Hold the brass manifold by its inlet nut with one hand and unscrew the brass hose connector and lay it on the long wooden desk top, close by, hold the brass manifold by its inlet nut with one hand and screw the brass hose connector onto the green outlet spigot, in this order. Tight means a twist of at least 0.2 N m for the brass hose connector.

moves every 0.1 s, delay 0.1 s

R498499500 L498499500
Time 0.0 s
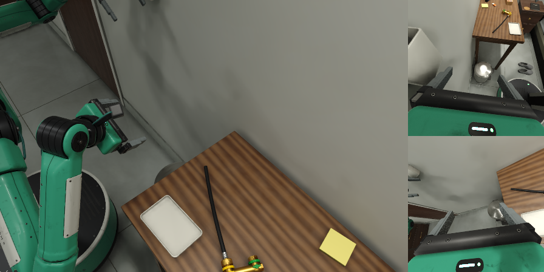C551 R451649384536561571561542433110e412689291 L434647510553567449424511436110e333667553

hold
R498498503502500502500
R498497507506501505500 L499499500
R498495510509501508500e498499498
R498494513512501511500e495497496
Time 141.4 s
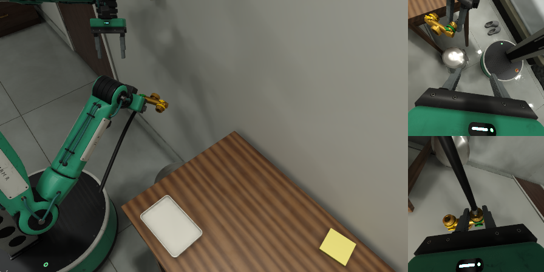C551 R445693437519583552409495541030e387689341 L417672478499586448400498498070e334642542

R531496462500524500500e488501496
R531496462500524500500e490501499 L498499500
R530497462500524500500e492502501
R530497461500524500500e495502504
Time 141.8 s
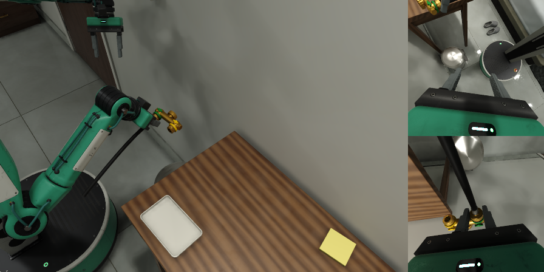C551 R459692420535584542429495571030e382689339 L415671478499586448400498498070e332642543

R530496461500524500500
R529496462500524500500
R529497461500524500500
R529497461499524500500
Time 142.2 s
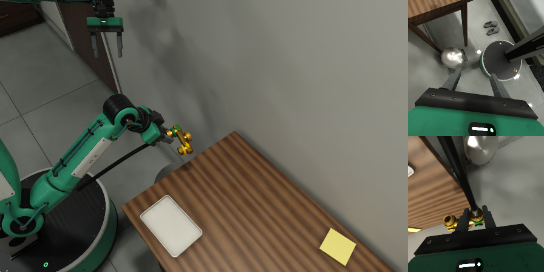C551 R472691403547584527460494591030e380690341 L415671478499586448400498498070e332642543

R529496461499524500500
R529496461500524501500
R528496461500524501500
R527496461499524500500
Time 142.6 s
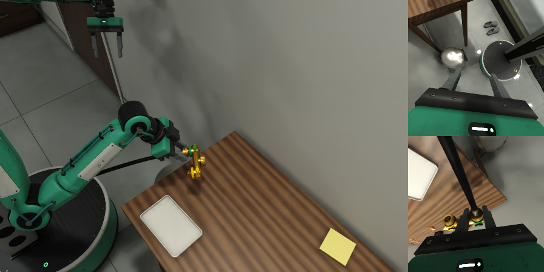C551 R486691385552585508495493600030e384690345 L415671478499586448400498498070e332642543

R527496461499524500500
R527496461499524501500
R527496461499524501500
R527495461499524501500
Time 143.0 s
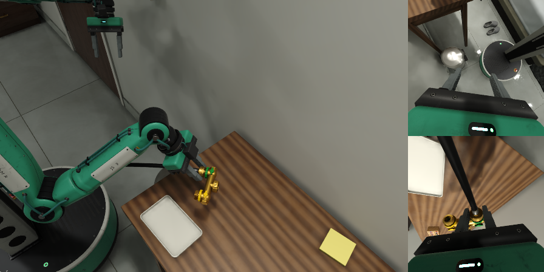C551 R498690368550586489532494595030e392690350 L415671478499586448400498498070e332642543

R526495462499524501500
R526495462499524501500
R526495462499523501500
R525495462499524501500
